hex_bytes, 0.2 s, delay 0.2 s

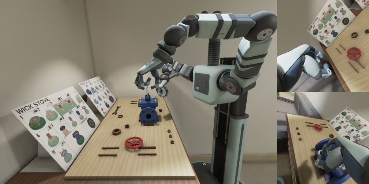R 150 258 847, 19 94 -29, -83 0 -55, 6, tips 15 25 90, 15 51 92, 6 38 53, -8 36 47. L 27 119 496, 1 100 0, 100 -1 0, 11, tips 14 -22 91, 14 -57 92, 5 -36 62, -8 -34 55. Base. Camera 417, -2 24 97, 100 6 0

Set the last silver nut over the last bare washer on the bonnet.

6667E56498987F8620FFF8008008008008008008008008008008008008088007FD800800800DB7800800800800800800800800800800800800800800800
